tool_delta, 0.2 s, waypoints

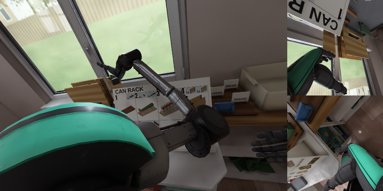R 254 399 226, -95 21 23, 27 92 27, 96, tips 15 -12 123, 21 106 124, 4 106 125, -13 107 122, -28 104 102. L -248 188 582, -86 -17 49, -6 -90 -43, 95, tips 15 8 124, 21 -101 126, 4 -102 126, -12 -102 122, -27 -100 104. Base. Head 63 27. Camera 520, -14 54 83, 97 25 0

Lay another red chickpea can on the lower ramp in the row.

R500500500t500500500 L510510517485491507499t500500500i500501500m500500500r500501500l500499499 B500500500
